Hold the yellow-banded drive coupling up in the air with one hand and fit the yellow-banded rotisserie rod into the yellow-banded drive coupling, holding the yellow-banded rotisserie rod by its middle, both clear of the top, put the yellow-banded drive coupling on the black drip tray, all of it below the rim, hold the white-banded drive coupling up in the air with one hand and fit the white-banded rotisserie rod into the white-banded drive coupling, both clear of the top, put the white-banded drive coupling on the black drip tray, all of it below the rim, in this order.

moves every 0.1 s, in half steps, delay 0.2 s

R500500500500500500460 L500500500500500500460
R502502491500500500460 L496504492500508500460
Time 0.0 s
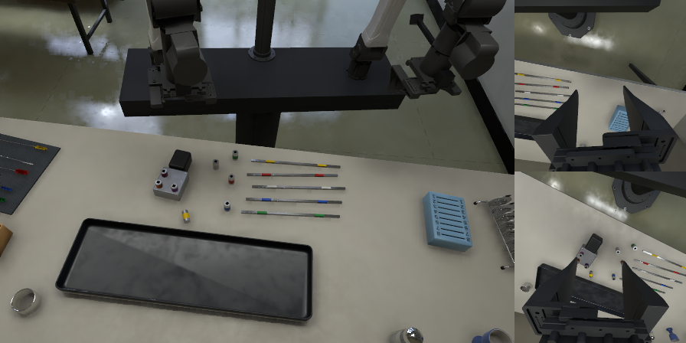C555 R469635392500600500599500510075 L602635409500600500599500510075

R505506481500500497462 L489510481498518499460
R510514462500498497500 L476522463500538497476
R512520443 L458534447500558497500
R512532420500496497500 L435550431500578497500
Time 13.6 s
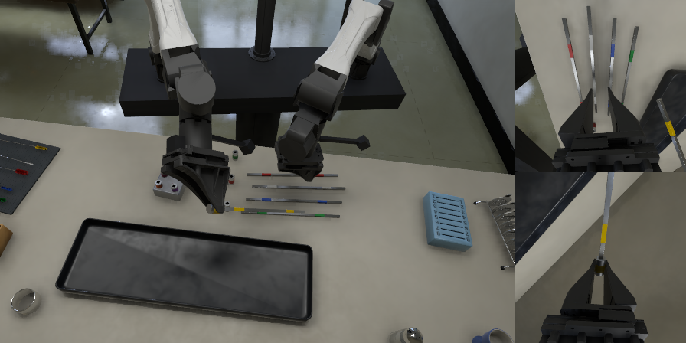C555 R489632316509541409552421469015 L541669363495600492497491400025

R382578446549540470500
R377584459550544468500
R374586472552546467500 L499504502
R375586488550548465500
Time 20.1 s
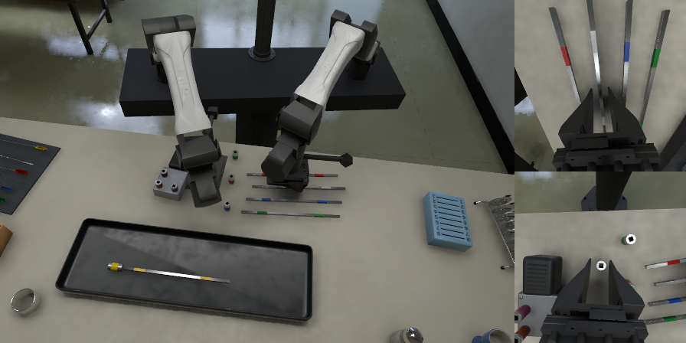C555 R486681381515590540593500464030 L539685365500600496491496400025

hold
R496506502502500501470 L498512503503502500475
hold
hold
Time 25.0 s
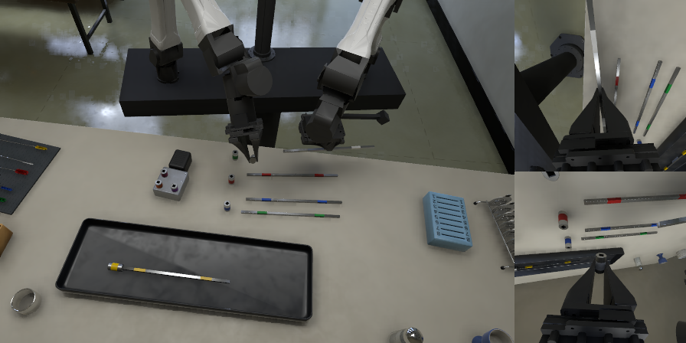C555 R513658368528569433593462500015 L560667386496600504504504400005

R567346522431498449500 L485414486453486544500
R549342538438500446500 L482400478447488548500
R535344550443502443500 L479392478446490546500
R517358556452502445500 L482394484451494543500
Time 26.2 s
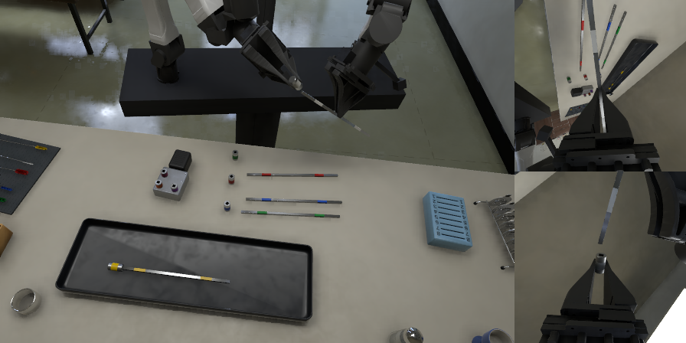C555 R529609381543483411556428541015 L557635384451572451526458413005

hold
L490490500495496503500
L480490502496494505500
L476488501496492505500
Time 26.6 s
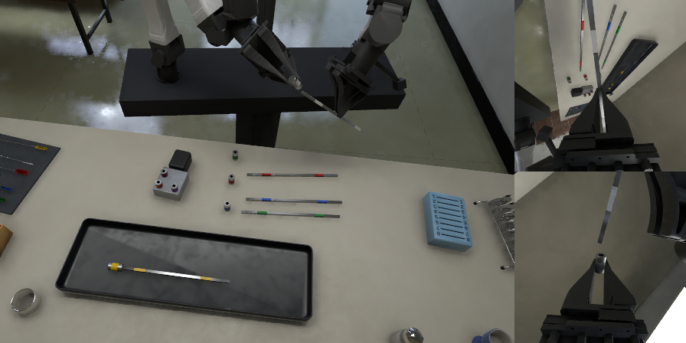C555 R529608381543482411556428541015 L556635384451572451526458413005

L474484500495494506500
L484482498496498505500
L494480495498500503500
L496476492
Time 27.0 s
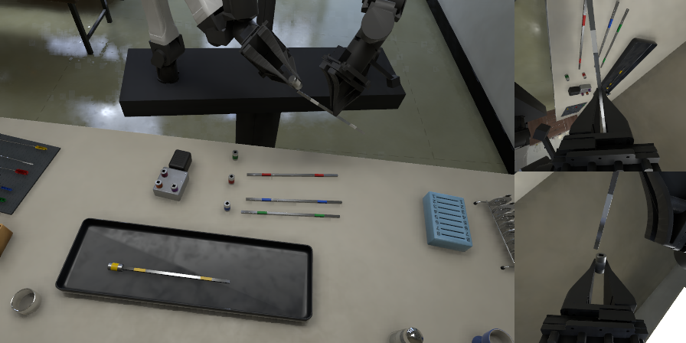C555 R529608381543482411556428541015 L553635385452571449530459414005

L495474491
R500492503 L496474489
R500496503498500499500 L497474490495500503500
R500502503500500500500 L499474489493500505500
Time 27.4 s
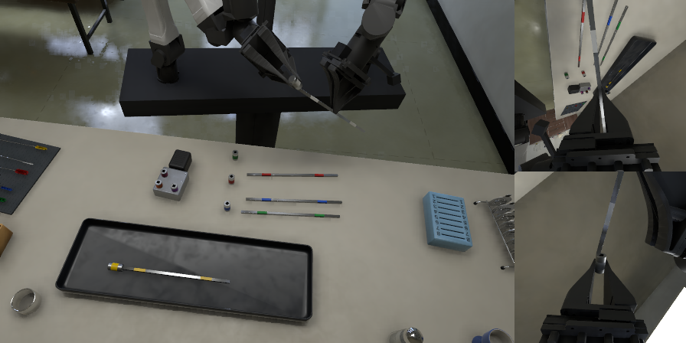C555 R529608381543482411556428541015 L553632385451571449530459414005

R500510503502500504500 L497474488492500504500
R500514503 L494474488491500505500
R502518501503498505500 L490474487491500508500
R502522504504498508500 L485472486489500514500
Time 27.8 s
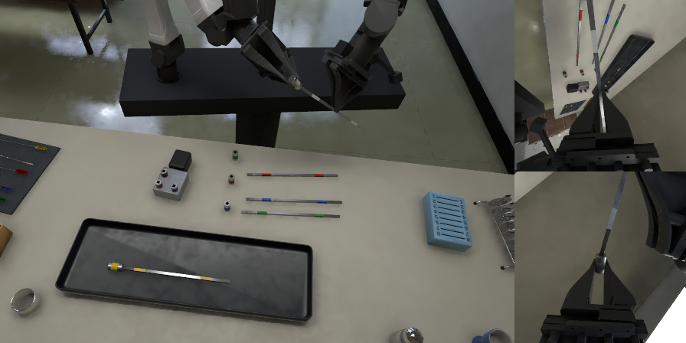C555 R529608381543482411556428541015 L553631384451570448530458414005

R505526507504496508500 L479472488488500521500
R505526507505496509500 L468476493488498531500
R507526508 L459478494489498540500
R508528506505496509500 L454476494488500541500
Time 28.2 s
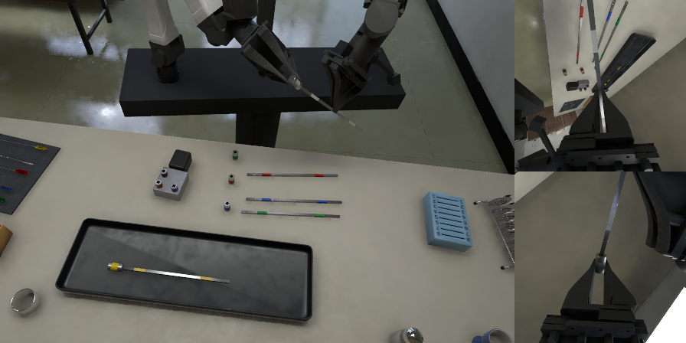C555 R529609381543483412556428541015 L552631384449568448533460414005

R509528507505494509500 L452472496487502536500
L465468493487502526500
hold
L480466490
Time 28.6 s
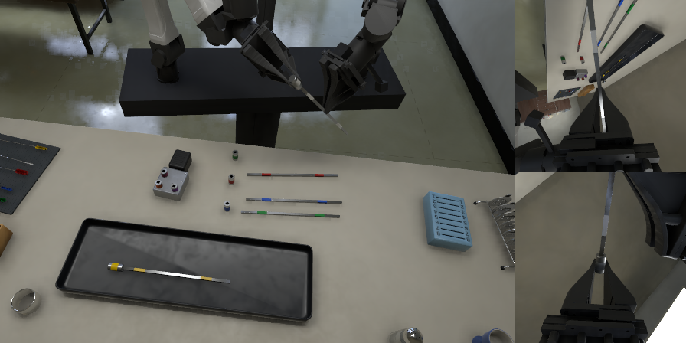C555 R529609381544483412556428542015 L547633386439559447541467415005

L483466489487504510500
hold
hold
R516562518512488520500 L461424485477508520500
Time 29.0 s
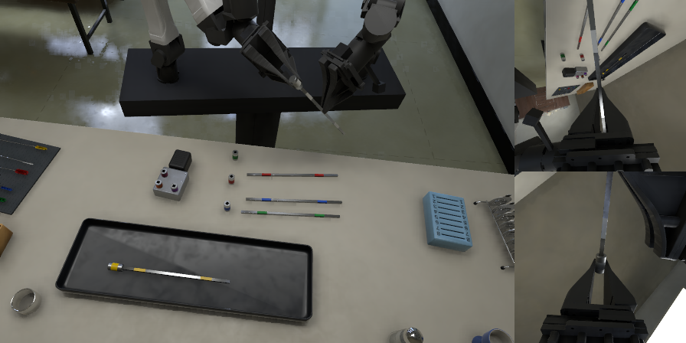C555 R529609382544483412556428542015 L547633386438558447542468415005

R528612535520478536500 L439372477460512532500
R534704570539462566500 L405278472429528551500
R537790605557448593500 L378192471399544568500
R535806611562444597500 L374176470393546571500
R534806608 L375176471393546571500
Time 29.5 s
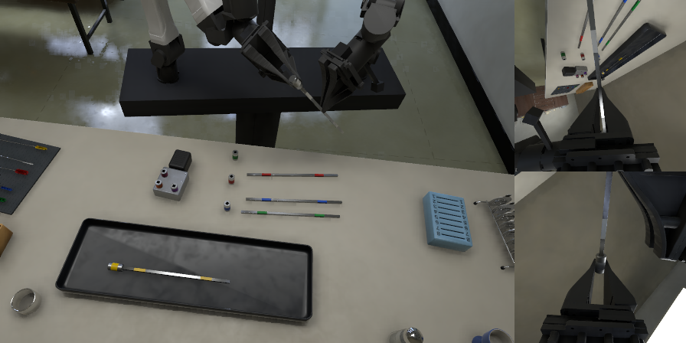C555 R530610382545484412556429542015 L546632386438557447543469416005

R532796609560446593500
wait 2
R533782604556450587500 L383192471399544568500
R532718576544460567500 L403260468420534554500
R527640544527474544500 L432342467446520536500
R514560518512488517500 L466420481472510519500
R500500500500500497500 L498486496495500503500
R494480495495504491500 L508506503502496497500
R491470495494504488500 L513516505505496494500
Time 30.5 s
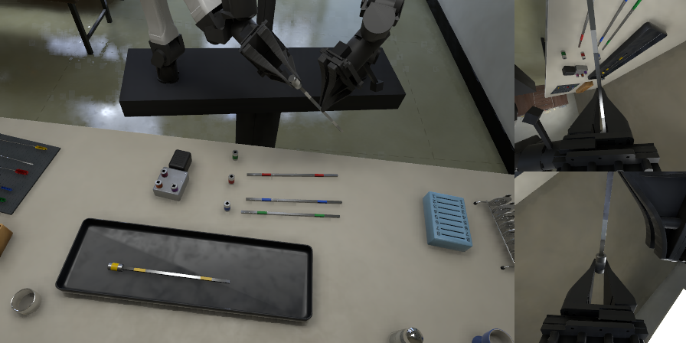C555 R529609382545484412556428542015 L546633387438558447544469415005

R492468497493504487500 L512516507507496495500
hold
hold
hold
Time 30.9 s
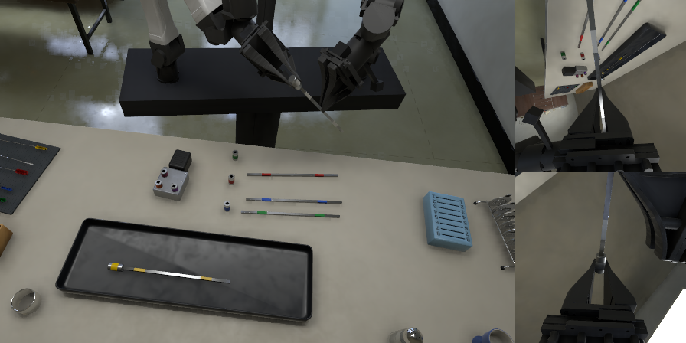C555 R529609381544483412556428541015 L547633386439559447545470416005

R493464499494502488500 L508514506504498495525
R493462499494502485500 L506512502502498497500
R493462499
hold
L503500505501500498500
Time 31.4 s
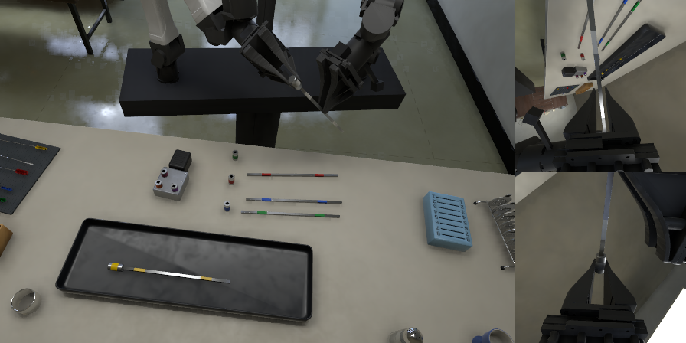C555 R528609381544483412556428541015 L547634386439559447545470416027

R494466501495500486500 L507488508500500500500
R498472496496500489500 L516478515
R502480491499500492500 L530468521
R507486472505500494500 L553460524498502499500
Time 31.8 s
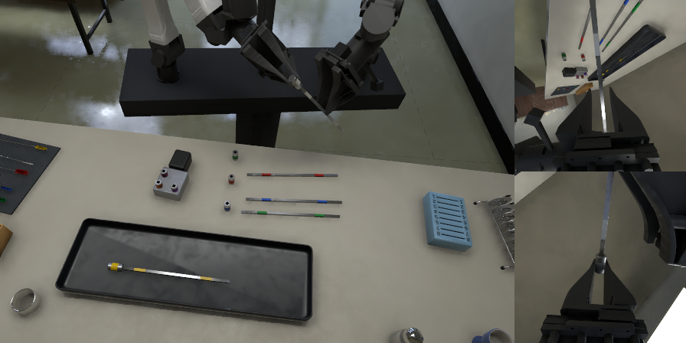C555 R528608381543483412555427541015 L547634387439559447544470416030

R508490451509504495500 L573458527
R506498418518508494500 L593462530498502496500
R498506392525512494500 L603470530
R488514369532514495500 L598478531
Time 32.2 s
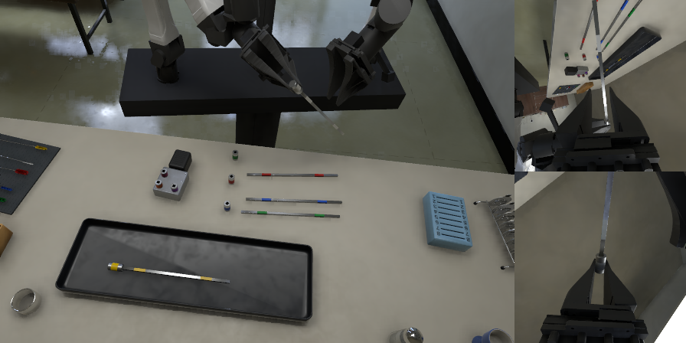C555 R529610377543487411556427538015 L555629391439560447544470415030

R474520355538518494500 L589482529
R458526353540520491500 L564484525
R444530357541522489500 L544486519499500502500
R429534363542526485500 L524488511
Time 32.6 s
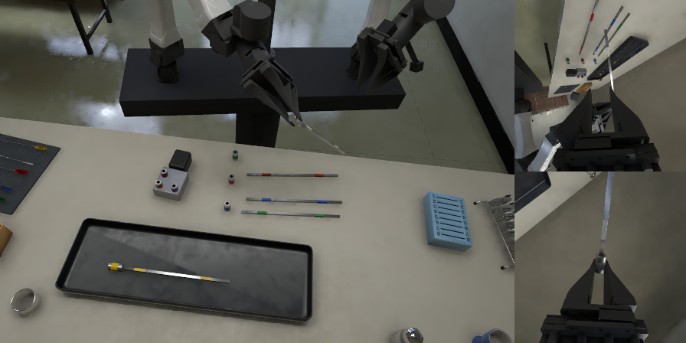C555 R527616357536506407560422518015 L572625395440561447543469415030

R418536372544528483500
R406540380542530482500
R397544391542532482500 L502494501
R390550404542534482500
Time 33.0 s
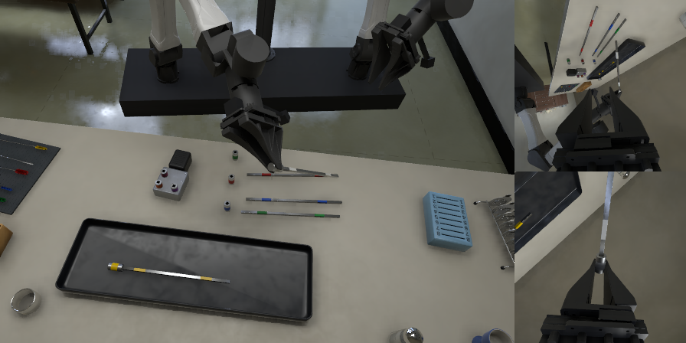C555 R516626335523531408558419487015 L577624398440560447543469415030

R383556416542534482500
R376560425542536482500
R370562436540538481500
R368564448540540481500
